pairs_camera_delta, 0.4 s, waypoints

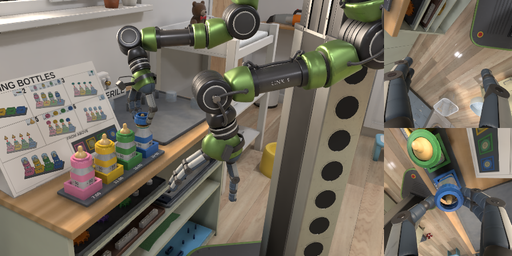R -154 -35 1168, -5 91 41, -64 -34 68, 45, tips 0 -31 145, 12 31 146, -12 32 147. L 27 139 844, -34 87 34, 92 25 29, 126, tips 0 75 145, 12 -74 147, -12 -74 147. Base. Camera 592, 5 -91 -41

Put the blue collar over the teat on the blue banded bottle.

R: position x=+0 y=+1 z=+3 rotation rx=+0.0 ry=+0.0 rz=+0.1 grip=-15 thumb thumb_x=+0 thumb_y=+13 thumb_z=-3 index index_x=+0 index_y=-11 index_z=-2 middle middle_x=+0 middle_y=-12 middle_z=-2 | L: position x=+0 y=+0 z=+0 | base forward=+0 left=+0 turn_left=+0.0
